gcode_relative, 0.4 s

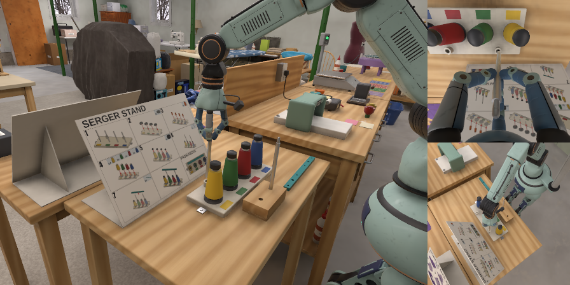R 500 228 193, 0 1 -100, 44 90 1, 6, tips 0 -13 144, 8 5 143, -8 5 143. Camera 38 811 505, 55 -73 -41, -78 -62 5

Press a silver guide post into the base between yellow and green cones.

G91 G1 X0.3 Y0.1 Z-5.2 A0.0 B0.0 C0.0 S0.0
M100 (middle) -0.8 -1.2 -0.6
